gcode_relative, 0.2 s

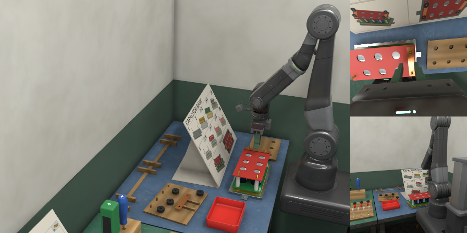R 301 -79 897, 0 0 -100, 0 -100 0, 29. Base. Camera 108 1512 1766, 29 -85 -43, -94 -33 2

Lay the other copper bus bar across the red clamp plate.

G91 G1 X18.2 Y32.8 Z23.8 A-0.1 B-0.1 C4.5 S28.7
